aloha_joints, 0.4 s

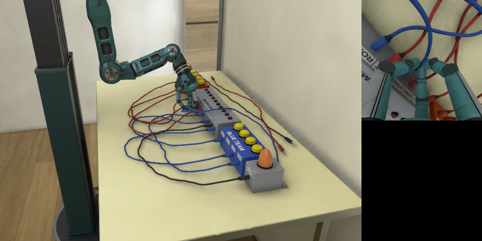R joints -4 -4 112 -36 -84 -120, 401 -44 822, 9 -1 -100, -52 85 -5, 0, tips 0 -13 151, 6 3 152, -5 3 152. Torso joints 704. Base. Camera 123 -1321 1417, 17 88 -45, 98 -19 -1
[-0.068, -0.065, 1.960, -0.623, -1.468, -2.100, 0.00, 0.000, -0.013, 0.151, 0.006, 0.003, 0.152, -0.005, 0.003, 0.152, 0.704, 0.000, 0.000, 0.000]

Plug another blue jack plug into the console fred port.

[-0.073, -0.026, 1.930, -0.621, -1.433, -2.085, 0.25, 0.000, 0.014, 0.133, -0.028, -0.015, 0.119, 0.030, -0.017, 0.118, 0.704, 0.000, 0.000, 0.000]
